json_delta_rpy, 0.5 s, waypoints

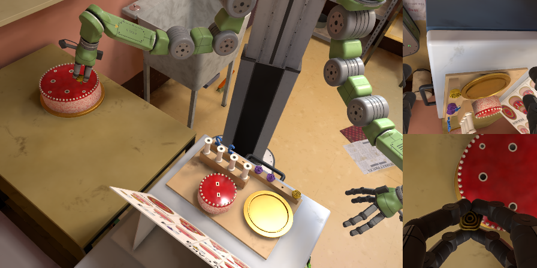R 372 -687 191, 10 -35 -93, -92 -40 4, 0, tips 19 -5 146, 18 10 147, -18 7 145, -18 -6 146. L 577 344 115, 10 -58 -81, 95 -19 25, 126, tips 19 74 146, 18 -74 146, -18 -74 146, -18 74 146. Base. Camera 1152 -87 990, -63 -9 -77, -26 96 10

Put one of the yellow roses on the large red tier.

{"right": {"position": {"x": -16.2, "y": -19.2, "z": -0.5}, "rotation": {"roll": 0.9, "pitch": 0.8, "yaw": -3.0}, "thumb": {"thumb_x": -1.0, "thumb_y": 5.0, "thumb_z": -3.0}, "index": {"index_x": 0.0, "index_y": -10.0, "index_z": -5.0}, "middle": {"middle_x": 0.0, "middle_y": -8.0, "middle_z": -4.0}, "ring": {"ring_x": 0.0, "ring_y": 8.0, "ring_z": -4.0}}, "left": {"position": {"x": 0.0, "y": 0.1, "z": -0.1}, "rotation": {"roll": -0.1, "pitch": 0.0, "yaw": 0.0}, "thumb": {"thumb_x": 0.0, "thumb_y": 0.4, "thumb_z": 0.1}, "index": {"index_x": 0.0, "index_y": 0.1, "index_z": 0.1}, "middle": {"middle_x": 0.0, "middle_y": 0.6, "middle_z": -0.2}, "ring": {"ring_x": 0.0, "ring_y": -0.6, "ring_z": -0.2}}, "base": {"forward": 0.0, "left": 0.1, "turn_left": 0.0}}
